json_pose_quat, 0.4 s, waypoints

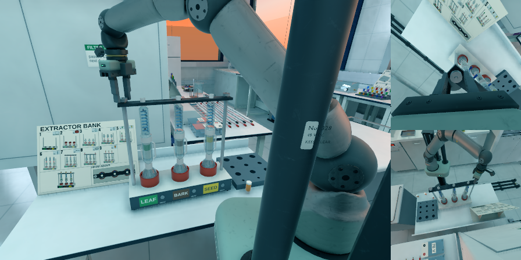R 372 519 430, 0 0 -100, 90 -44 0, 38. Base. Camera -281 272 569, 93 0 -36, 0 -100 1
{"arm": {"position": [0.372, 0.519, 0.430], "rotation": [0.000, 0.849, 0.528, 0.000], "gripper": 0.038}, "base": [0.000, 0.000, 0.000]}

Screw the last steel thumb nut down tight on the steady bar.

{"arm": {"rotation": [0.000, 0.515, 0.857, 0.000]}}
